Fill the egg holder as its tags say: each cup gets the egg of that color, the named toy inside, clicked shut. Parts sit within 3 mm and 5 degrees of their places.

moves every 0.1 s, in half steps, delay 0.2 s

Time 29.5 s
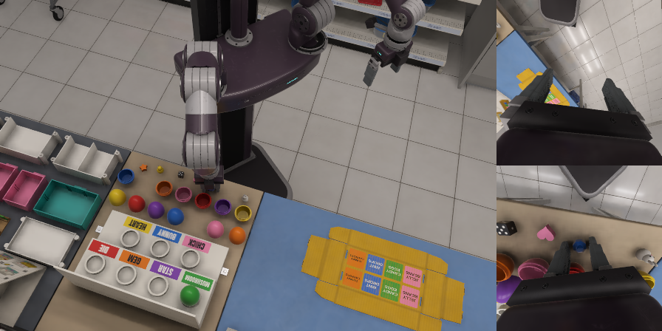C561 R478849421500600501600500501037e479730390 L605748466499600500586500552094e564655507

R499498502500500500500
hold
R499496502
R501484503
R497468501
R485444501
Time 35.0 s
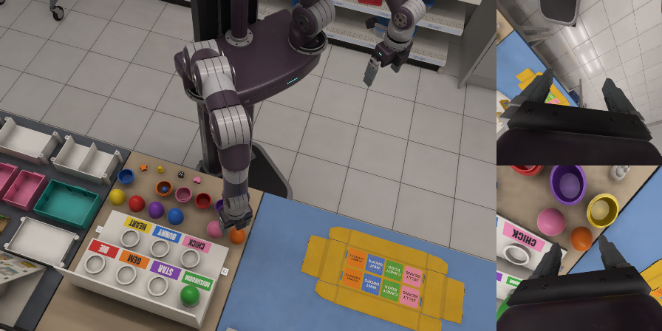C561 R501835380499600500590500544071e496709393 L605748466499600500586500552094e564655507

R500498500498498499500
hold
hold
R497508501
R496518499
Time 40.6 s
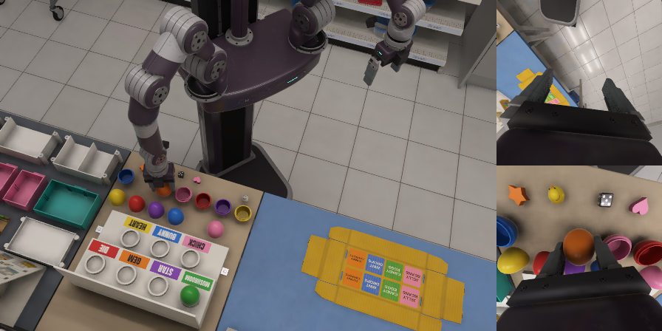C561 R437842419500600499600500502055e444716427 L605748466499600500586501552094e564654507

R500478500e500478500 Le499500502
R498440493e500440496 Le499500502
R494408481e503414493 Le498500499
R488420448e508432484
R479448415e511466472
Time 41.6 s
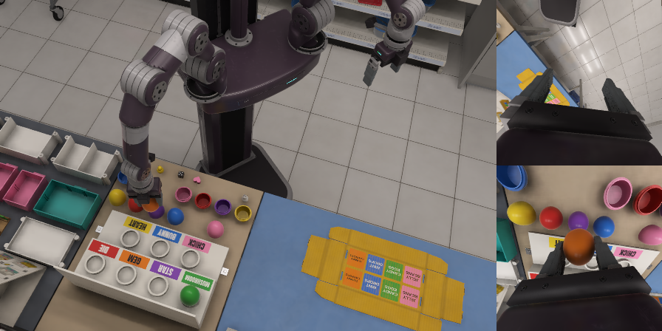C561 R430824394501600501600499502055e446703419 L605748466499600500586500552094e564654507

R470486388
R470488386
R469490385
R470492386
R471496395
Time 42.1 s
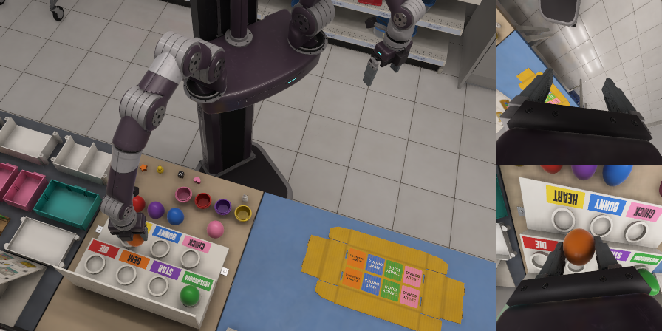C561 R422821364501600501600499502054e445711407 L605748466499600500586500552094e564654507

R479496419497500503500e493556463
R486498448e493536474
R492496476e496518488
Re497512497
R499496502
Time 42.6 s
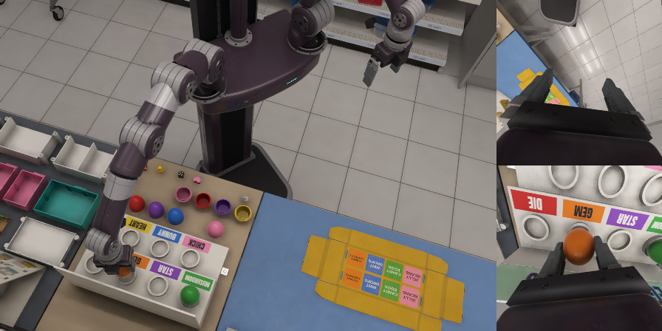C561 R417820342500600500600500502054e443726396 L605748465499600500586500552094e564654507

hold
hold
hold
R502508501
R502520501501500498500
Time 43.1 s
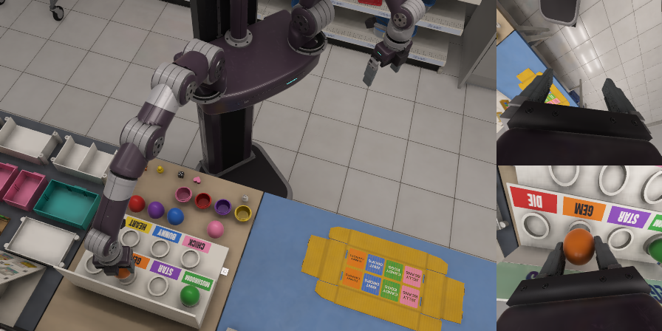C561 R416820342500600499600500502054e443727396 L605748465499600500586500552094e564655507

R502532501e495528490
R502538501500500500500e493528489
R502530501e498522493
R502516501500500500514e500514496 Le501496498
R501502503
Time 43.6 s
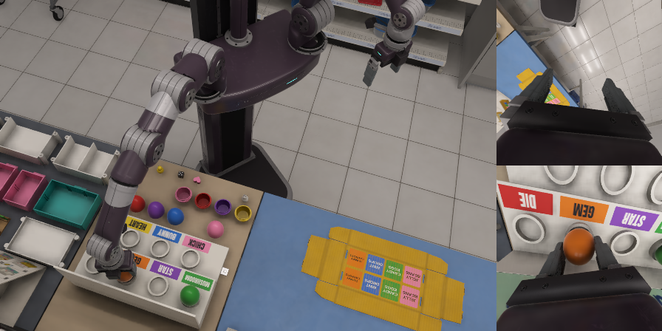C561 R417828342501600500600499502054e442733394 L605748465499600500586500552094e564654507

hold
hold
R499494502
R500482506
R499466513
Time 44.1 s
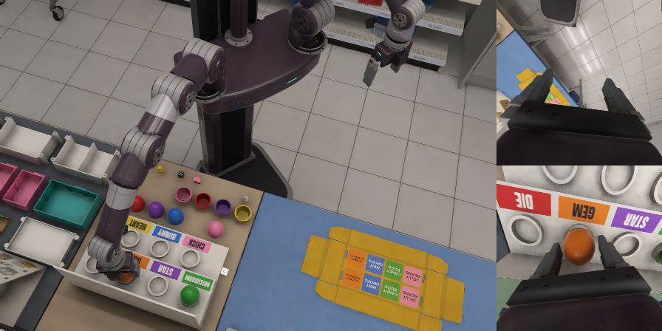C561 R417829342501600501600499502068e442735394 L605748465499600500586500552094e564654507

R505440527
R510426547
R521442574
R531470598500500500466
R539496607500502500500
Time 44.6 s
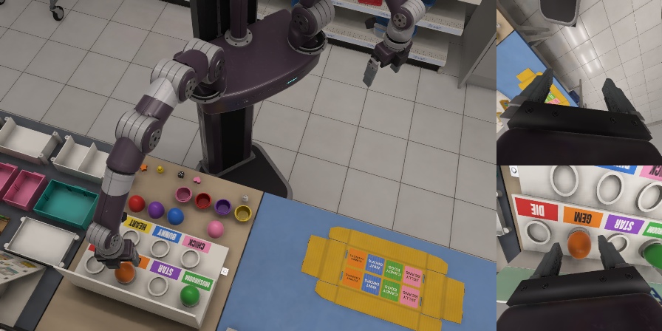C561 R418817348500600500600500502068e442719396 L605748465499600500586500552094e564654507

R541510607503506499500
R541520607503508499500
R539524605503510499500
R539526605503510499500
R540526603503508499500
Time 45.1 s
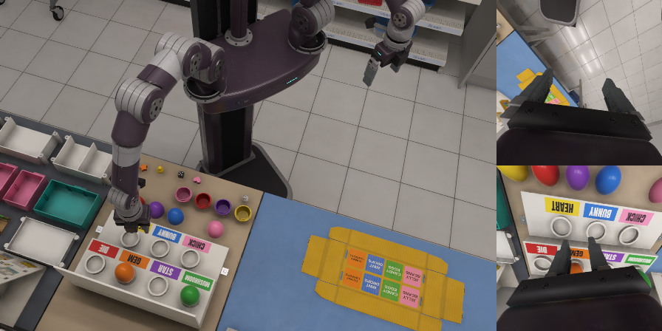C561 R428819375500600499600500498034e445702406 L605748465500600500586500552094e564654507

R540526603501508498500
R538526602500510500500
R538526602500510500500e502512533 Le500502500
R539526600500510500500e510518547 Le501502498
R538526602501510498500e503522542
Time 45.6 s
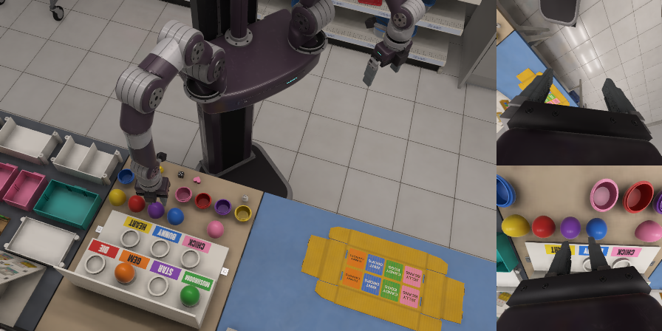C561 R438826401500600500599500489034e445700412 L605748466499600500586500552094e564654507

R540526603501510498500e493524529
R538526598501508498500e487528523
R534524590502508501500e486530527 Le499500502
R527518570502506501500
R517510545500504500500
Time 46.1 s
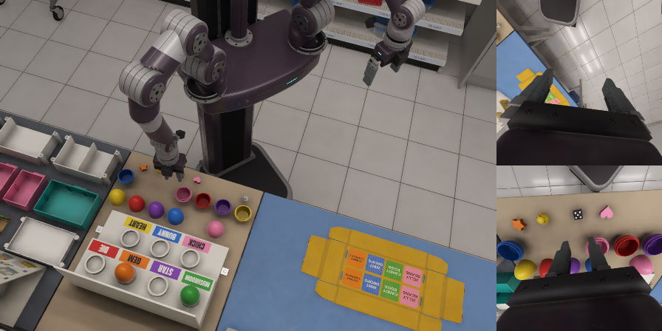C561 R448834427501600500598499481034e444706421 L605748466499600500586500552094e564654507

R510504523500502500500
hold
hold
hold
hold
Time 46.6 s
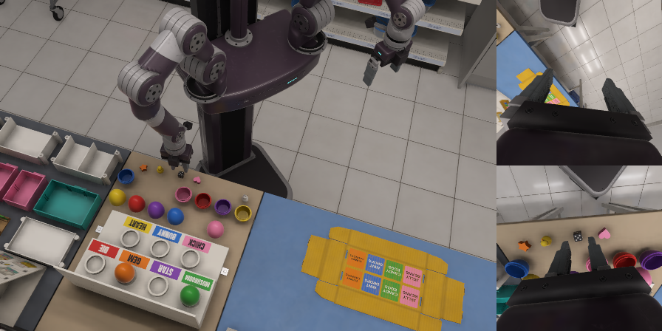C561 R451836435500600500598500478034e442711425 L605748466499600500586500552094e564654507

hold
R498500499
hold
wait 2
R501510503
R499526502500502500500
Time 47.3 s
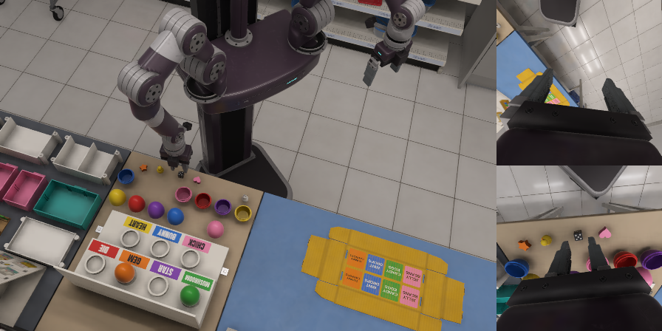C561 R451836435500600500598500478034e442711425 L605748466499600500586500552094e564654507

R499544502
R499552502500502500500
R499542502
R499524502
hold
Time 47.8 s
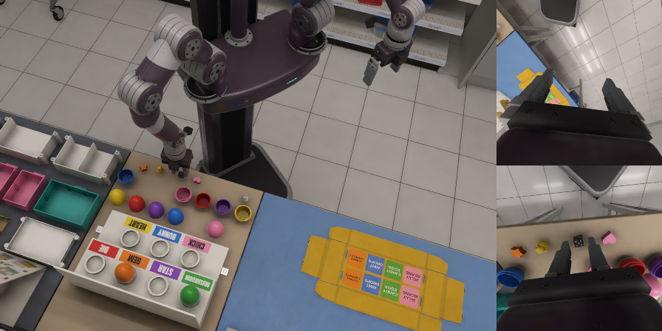C561 R450845435501600500597500477034e440720424 L605748466499600500586500552094e564654507

hold
R502498501
R502500501500502500475
hold
hold
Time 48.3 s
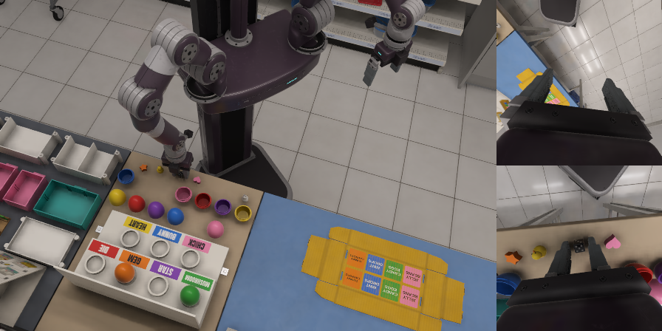C561 R450848435500600500597500476034e440723423 L605748466499600500586500552094e564654507

hold
R500496500
R500486500
R500472500
R507450494
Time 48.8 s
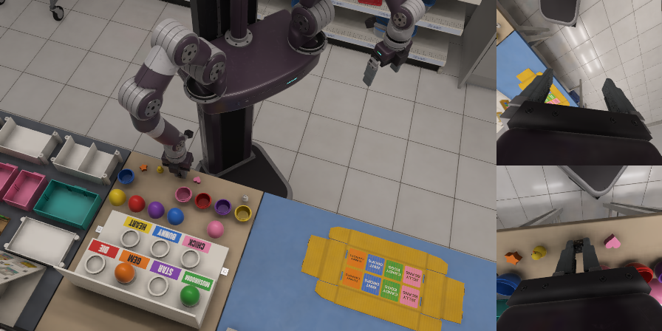C561 R450848435501600500597500476018e440723423 L605748466499600500586500552094e564654507

R515434484
R534446462502502501500
R549472439502506501500
R559490428500508500500
R561496425499508497500
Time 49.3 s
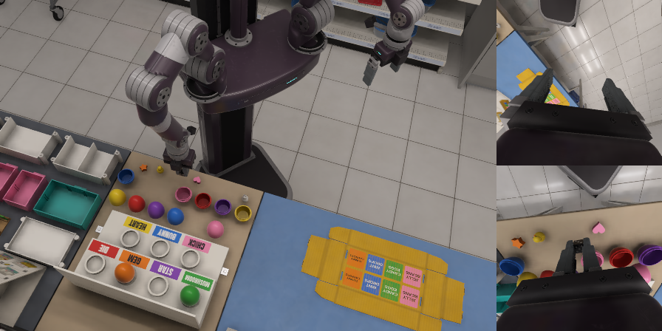C561 R455836429499600501597501474018e447710420 L605748466500600500586500552094e564654507

R558498426499506497500
R553500434499506497500
R537500452
R525498469
R512498485500502500500
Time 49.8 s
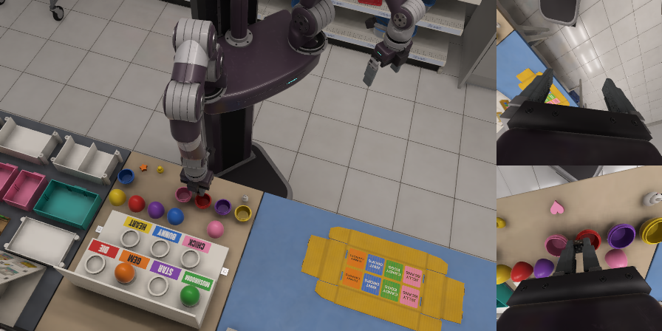C561 R470835410500600501595501468018e469708410 L605748466500600500586500552094e564654507

R504498495500502500500
hold
hold
hold
hold
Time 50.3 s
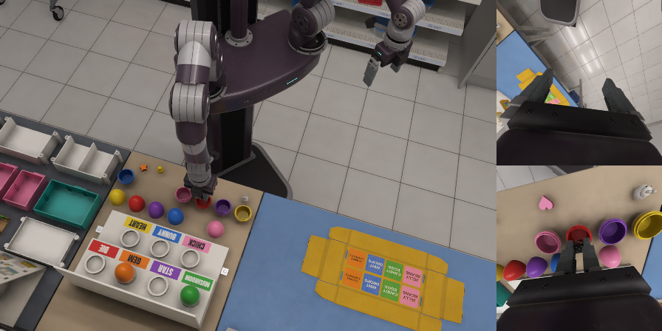C561 R472835407500600501595500468018e472708409 L605748466499600500586500552094e564654507

R499510502
R497522501
R497528501498500499500
R499526502
R499518502
R499508502500500500510
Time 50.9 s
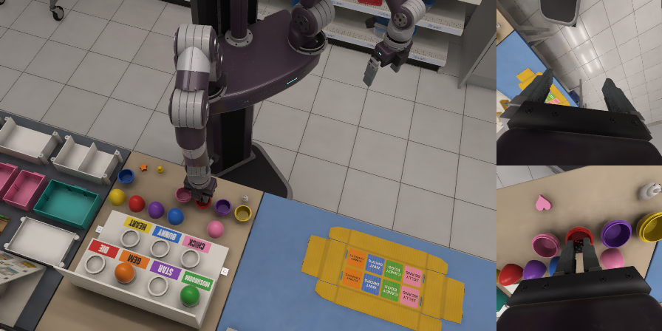C561 R472840407500600500595500468018e472712407 L605748466499600500586500552094e564654507

R500502500
hold
hold
R499496502
R495482502
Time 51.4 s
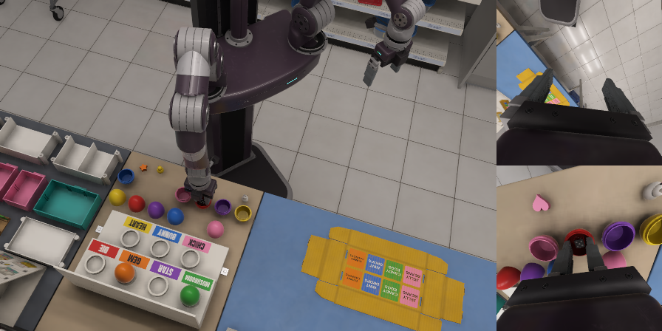C561 R472842407500600500595500468028e472714407 L605748466499600500586500552094e564654507

R487470501500498500540
R461468500500486500540
R432476500500472500533
R408488499500464500500
R398496498500462500500
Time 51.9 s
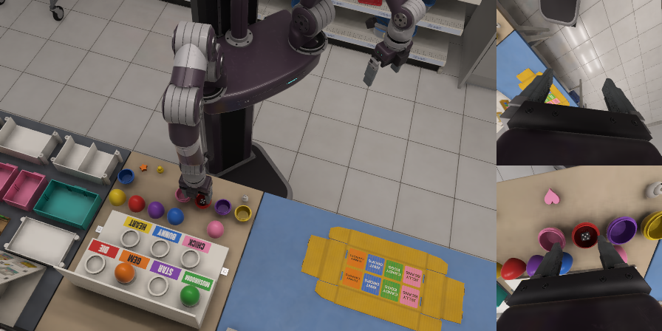C561 R466836407500600500597500474070e468710408 L605748466499600500586500552094e564654507

R396500499500460500500
R396500497500460500500
R393498496499460502500
R391498493499462502500e430504527
R393498494499462502500e445508537 Le500496500
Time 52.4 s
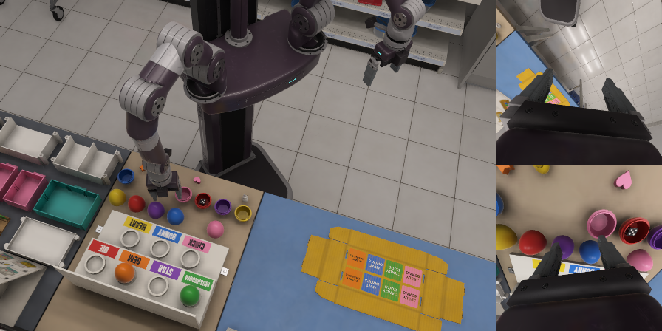C561 R440836408501600500600499509070e445709412 L605748466499600500586501552094e564654507

R400496494500464500500e454512538
R422496496500472500500e465510525
R448500502499480502500e477508515 Le497502501
R474498501
hold
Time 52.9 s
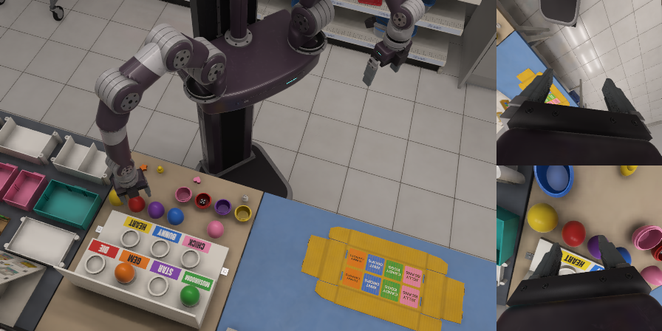C561 R416836407501600500593499538070e430711419 L605748466499600500586500552094e564654507

hold
hold
hold
hold
hold
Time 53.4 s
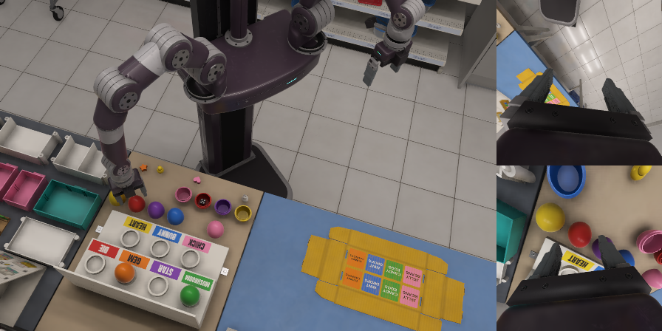C561 R413835407500600500592500540070e428711420 L605748466499600500586500552094e564654507

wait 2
R504508501
R504518501
R504534501502498501500
R502546501
R502548501
R502540501
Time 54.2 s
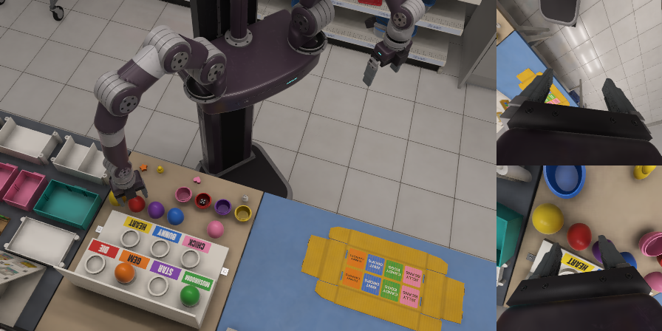C561 R414839407500600500591500540070e428715419 L605748466499600500586500552094e564654507

R502526501
R502514501
hold
R501500503
R501498503500500500473
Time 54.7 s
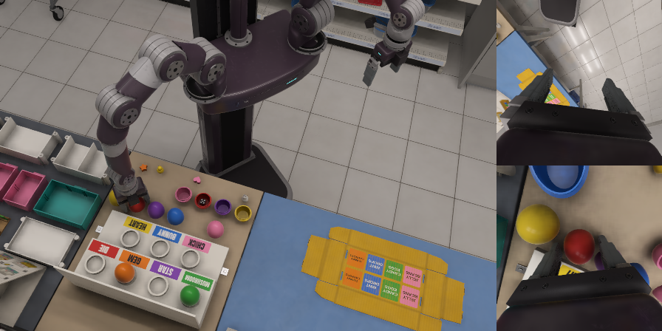C561 R414849407500600501591500541070e427724418 L605748466499600500586500552094e564654507

hold
hold
hold
R500496500
R500484500
R502468501
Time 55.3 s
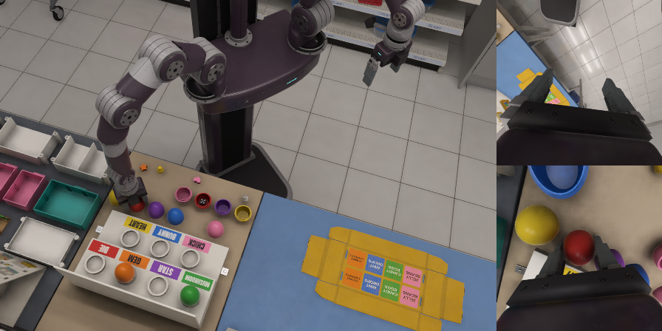C561 R414849407500600501591499541055e426724418 L605748466499600500586500552094e564654507

R510442502
R521426501500502500500
R550438504500510500500
R581462505500518500500
R601482504501520498500
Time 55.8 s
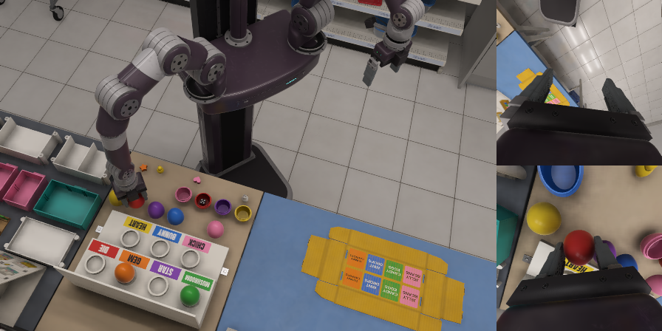C561 R416839407500600500592500540055e429714419 L605748466500600500586500552094e564654507

R606492504501520498500e568486483 Le500498500
R605496506501520498500e578494491 Le500496500
R605496506500520500500e587496503 Le501498496
R603494505500520500500e588496499
R601494504502520501500e589496502
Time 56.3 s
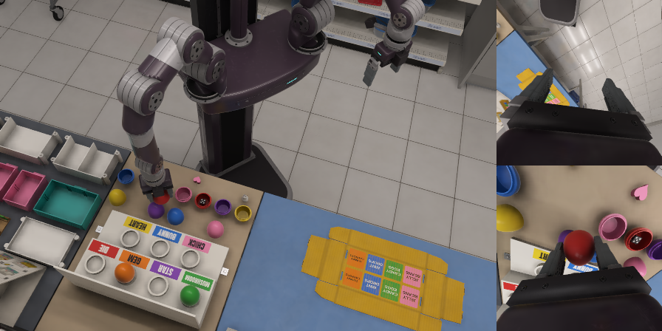C561 R440833407500600500597500524055e446707415 L605748465500600500586500552094e564654507

R597494503503520499500e590496511
R590494500501518498500
R570496501499514497500
R547496501499510497500
R522496500
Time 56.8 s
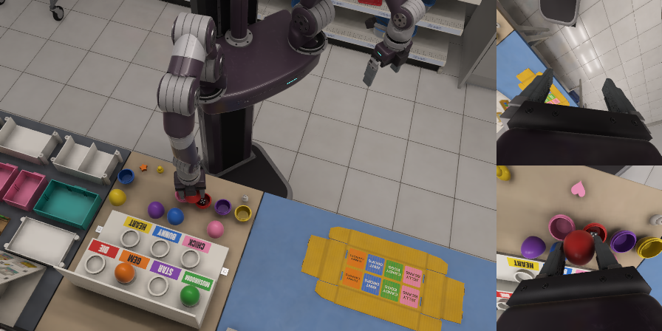C561 R466833408499600501600501507055e468706414 L605748466500600500586500552094e564654507

hold
hold
hold
hold
hold
